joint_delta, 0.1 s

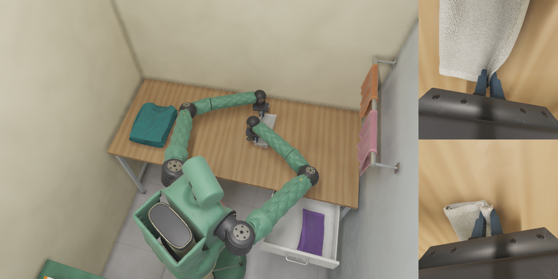R joints 78 5 -93 87 -106 90 -127, 721 217 841, 6 -9 -99, -49 86 -11, 11. L joints 70 45 -76 81 79 -81 64, 914 327 842, 6 -11 -99, -50 86 -13, 9. Torso joints 668. Base. Camera -186 -517 2698, 31 44 -84, 72 -69 -10

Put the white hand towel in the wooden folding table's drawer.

R506507508509509504500495 L515499490501507491505498 B500500500
